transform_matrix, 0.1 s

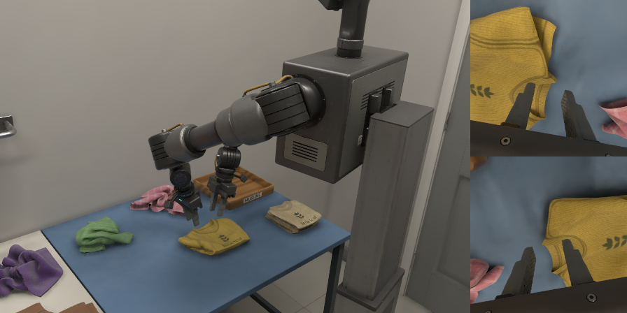R 505 -34 861, 5 24 -97, -98 18 -1, 36. L 526 73 860, -4 -23 -97, 98 -19 0, 36. Base. Camera -455 1086 1755, 56 -71 -41, -77 -63 4
right matrix: -0.176 -0.983 0.051 0.505 -0.954 0.183 0.237 -0.034 -0.242 -0.007 -0.970 0.861; gripper: 0.036
left matrix: 0.180 0.983 -0.042 0.526 0.954 -0.185 -0.234 0.073 -0.238 0.002 -0.971 0.860; gripper: 0.036
base: 0.000 0.000 0.000

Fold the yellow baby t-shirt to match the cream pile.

right matrix: -0.176 -0.983 0.051 0.506 -0.954 0.183 0.236 -0.033 -0.242 -0.007 -0.970 0.857
left matrix: 0.180 0.983 -0.041 0.526 0.955 -0.185 -0.234 0.073 -0.237 0.003 -0.971 0.856
